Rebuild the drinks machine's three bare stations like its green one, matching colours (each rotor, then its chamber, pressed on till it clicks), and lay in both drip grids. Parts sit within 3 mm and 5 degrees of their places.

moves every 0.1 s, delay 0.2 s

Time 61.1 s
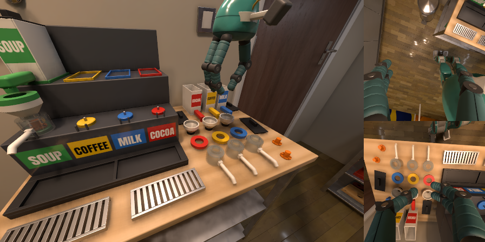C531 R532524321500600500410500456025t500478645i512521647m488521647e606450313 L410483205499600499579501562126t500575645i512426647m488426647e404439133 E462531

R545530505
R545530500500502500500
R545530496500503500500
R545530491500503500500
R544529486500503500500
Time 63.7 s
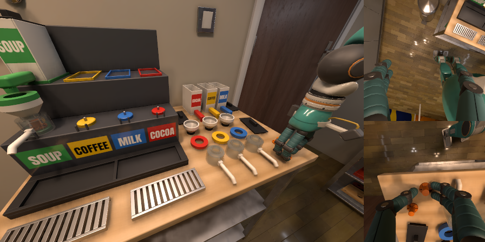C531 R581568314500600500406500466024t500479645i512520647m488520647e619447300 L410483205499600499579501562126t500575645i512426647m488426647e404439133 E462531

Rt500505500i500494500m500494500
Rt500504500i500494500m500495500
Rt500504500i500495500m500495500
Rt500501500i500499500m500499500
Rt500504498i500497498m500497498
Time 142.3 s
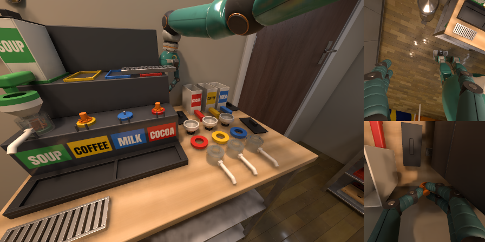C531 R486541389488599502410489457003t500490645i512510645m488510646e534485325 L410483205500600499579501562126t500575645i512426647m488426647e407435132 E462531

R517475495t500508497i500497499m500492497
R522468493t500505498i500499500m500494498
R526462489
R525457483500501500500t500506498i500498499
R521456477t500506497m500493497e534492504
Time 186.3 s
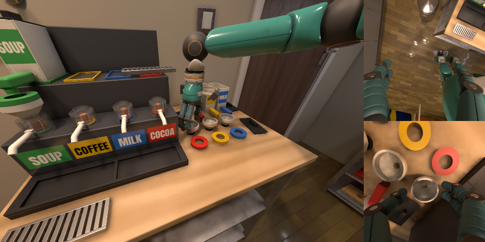C531 R511561339500600500450500413069t500456645i512542647m488543647e581489319 L409482201499600499579501561126t500575645i512426647m488426647e405434127 E462531

Rt500505500i500496500m500496500
Rt500512500i500488500m500488500
Rt500512500i500488500
Rt500502500i500498500m500498500
Rt500509499i500494499m500493499
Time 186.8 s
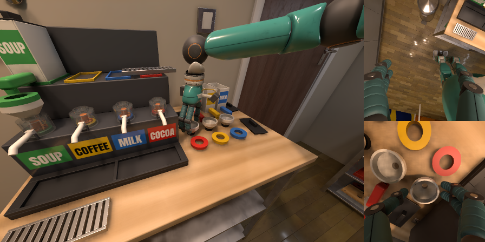C531 R511561339500600500450500413056t500463645i512536647m488536647e581489319 L409482201499600499579501561126t500575645i512426647m488426647e405435127 E462531

Rt500519495i500488497m500486497
Rt500525493i500482496m500481496
Rt500523493
Rt500524493i500480496m500479495
hold
hold
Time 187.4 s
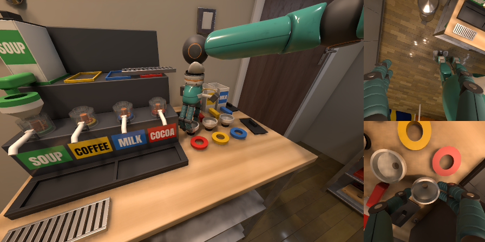C531 R511561339500600500450500413050t500467645i512533646m488534647e581489319 L409482201499600499579501561126t500575645i512426647m488426647e405435127 E462531

R500492500
R500483500
R500473499
R501466498
R500458497
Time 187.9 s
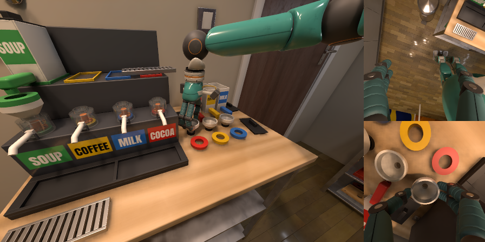C531 R511556339500600500450500413049t500467645i512533647m488534647e582486320 L409482201499600499579501561126t500575645i512426647m488426647e405435127 E462531

R497453495
R491450492
R485449489
R475454486
R466461483
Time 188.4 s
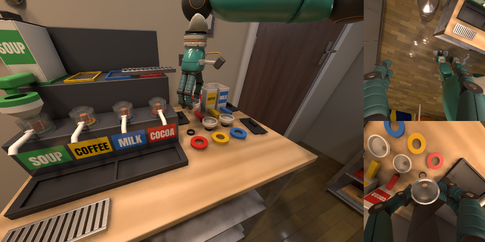C531 R509535337500600501450500413049t500467645i512533647m488534647e582478321 L409482201499600499579501561126t500575645i512426647m488426647e405435127 E462531

R460469481
R457476481e455492506
R453483480e453485504
R451487479e451486500
R449491479e449493496
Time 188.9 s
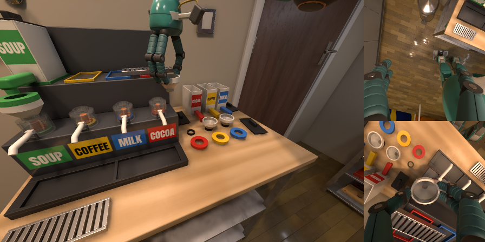C531 R491515328500600500450500413049t500467645i512533647m488534647e564472325 L409482201499600499579501561126t500575645i512426647m488426647e405435128 E462531

R448496480e447498492
R448503481e448501489
R448507481
R451511481
R456512482
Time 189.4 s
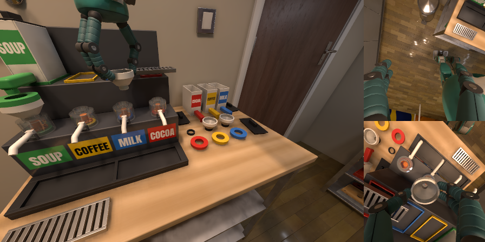C531 R461512317501600500450500413049t500467645i512533647m488534647e530469321 L409482201499600499579501561126t500575645i512426647m488426647e405435128 E462531

R466510487
R477508492
R489504496
hold
hold
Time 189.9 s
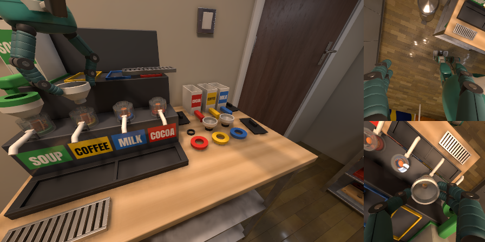C531 R442518310500600500450500413049t500467645i512533647m488534647e515470313 L409482201499600499579501561126t500575645i512426647m488426647e405435128 E462531

hold
hold
R501504501499500500500
R502508501
R501509501
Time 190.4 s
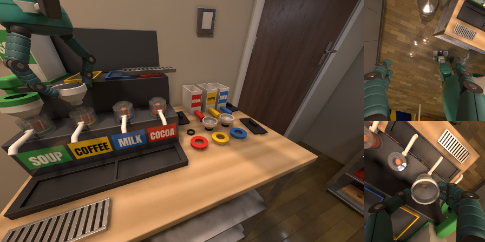C531 R442518310500600500450500413049t500467645i512533647m488534647e516471313 L409482201499600499579501561126t500575645i512426647m488426647e405435127 E462531

R500507500
hold
R500502500
hold
hold
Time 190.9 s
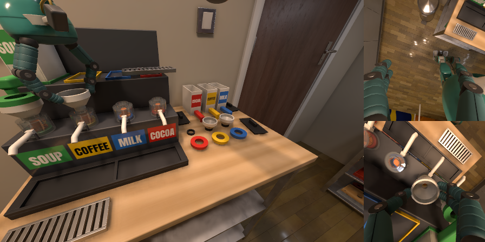C531 R442521310500600499450500413049t500467645i512533647m488534647e516473313 L409482201499600499579501561126t500575645i512426647m488426647e405435127 E462531

hold
R500503500
R500506499t500518496i500485497m500484497
R500505499t500506499i500495499m500495499
Rt500499500i500501500m500501500
Rt500498500i500502500m500502500
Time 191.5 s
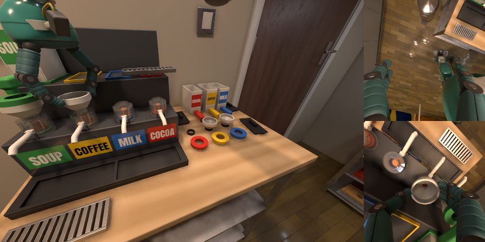C531 R442523310500600499450500413050t500467645i512533647m488534647e516473313 L409482201499600499579501561126t500575645i512426647m488426647e405435127 E462531

Rt500497500i500503500m500503500
Rt500497500i500504500m500504500
Rt500494500i500506500m500505500
Rm500503500
Rt500497500i500503500
Ri500501500
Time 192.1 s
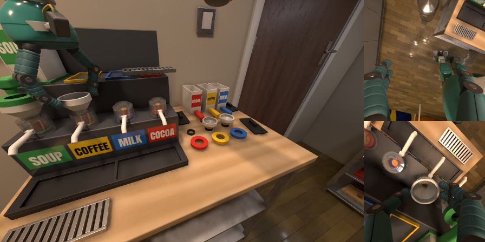C531 R442523310500600499450500413062t500460645i512539647m488540647e516474313 L409482201499600499579501561126t500575645i512426647m488426647e405435127 E462531

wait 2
R501492501
R504485501
R513480502
R524481504t500497500i500503500m500503500
R538485508e535493518
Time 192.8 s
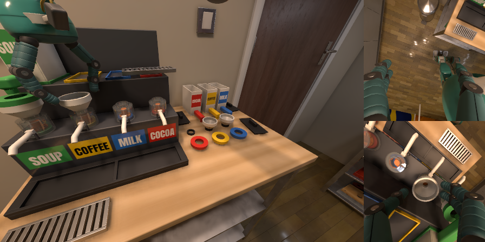C531 R443520310500600500450500413064t500459645i512540647m488540647e517472314 L409482201499600499579501561126t500575645i512426647m488426647e405435127 E462531

R548492511i500502500
R553500512
R554506513
R553512514
R552515515
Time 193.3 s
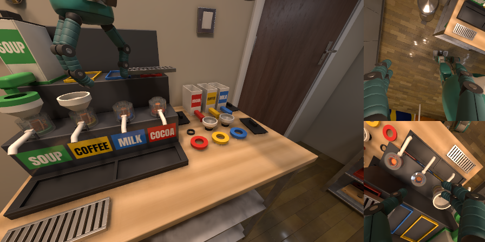C531 R467514315500600500450500413070t500456645i512543647m488543647e542471324 L409482201500600499579501561126t500575645i512426647m488426647e405434127 E462531

R551517516
R551518517
R549520519
R547522520
R544525523e543496490
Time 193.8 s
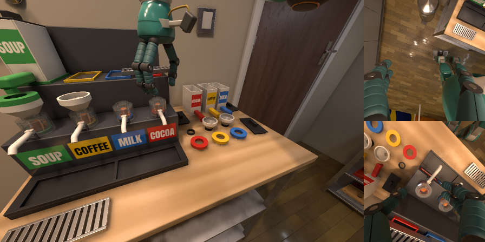C531 R495522323500600500450500413070t500456645i512543647m488543647e571473324 L409482201500600500579501561126t500575645i512426647m488426647e405434127 E462531

R541528525
R538531527
R536534527
R533533527501500500500
R530531525
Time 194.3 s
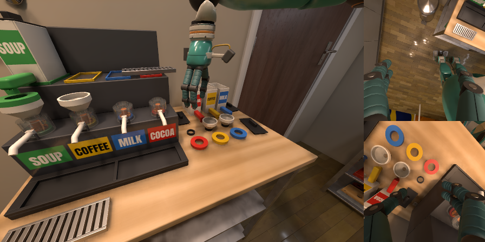C531 R515536334500600499450499413070t500456645i512543647m488543647e588473319 L409482201499600499579501561126t500575645i512426647m488426647e405435127 E462531

R522524519
R514517513
R506508507
R502503502
hold
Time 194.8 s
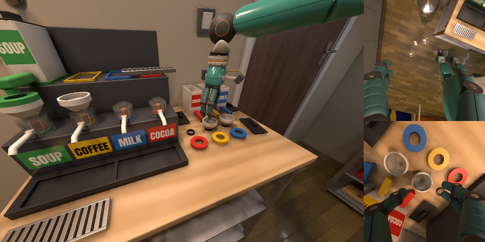C531 R529551346500600500450500413070t500456645i512543647m488543647e595475316 L409482201499600499579501561126t500575645i512426647m488426647e405435127 E462531

hold
hold
R499506500
R499513500
R500519500
R500519500
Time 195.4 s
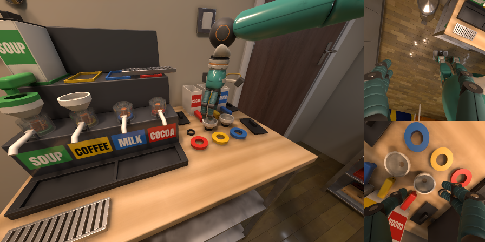C531 R529553346500600500450500413070t500456645i512543647m488543647e595477316 L409482201499600499579501561126t500575645i512426647m488426647e405435127 E462531

R500518500
R500514500
R500508500
hold
hold
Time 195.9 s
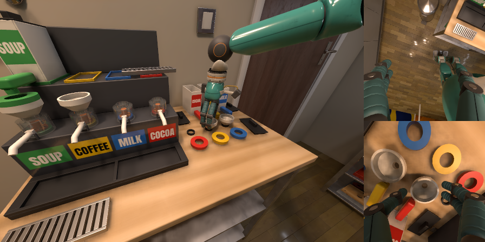C531 R529561346500600500450500413070t500456645i512543647m488543647e594481316 L409482201499600499579501561126t500575645i512426647m488426647e405435127 E462531

Rt500505500i500496500m500496500
Rt500512500i500488500m500488500
Rt500512500i500488500m500488500
Rt500502500i500498500m500498500
Rt500509499i500494499m500494499
Rt500519495i500487497m500487497
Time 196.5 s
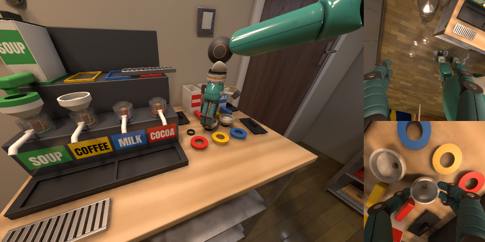C531 R529561346500600500450500413054t500464645i512535647m488535647e594481316 L409482201499600499579501561126t500575645i512426647m488426647e405435127 E462531

Rt500525493i500482496m500481496
Rt500523493
Rt500524493i500480495m500479495
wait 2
R500492500
R498484499
R491477495
